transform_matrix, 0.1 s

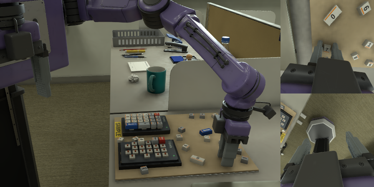R 387 -174 271, 0 0 -100, 0 -100 0, 94. L 635 211 21, -6 -4 -100, -55 83 0, 26. Base. Camera 794 -404 466, -52 75 -40, 82 57 -1
right matrix: 1.000 0.001 0.001 0.387 0.001 -1.000 0.001 -0.174 0.001 -0.001 -1.000 0.271; gripper: 0.094
left matrix: -0.830 -0.554 -0.060 0.635 -0.552 0.832 -0.044 0.211 0.075 -0.004 -0.997 0.021; gripper: 0.026
base: 0.000 0.000 0.000

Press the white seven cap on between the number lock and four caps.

right matrix: 1.000 0.001 0.001 0.386 0.001 -1.000 0.001 -0.175 0.001 -0.001 -1.000 0.270
left matrix: -0.830 -0.554 -0.059 0.634 -0.552 0.833 -0.044 0.211 0.073 -0.004 -0.997 0.020; gripper: 0.014
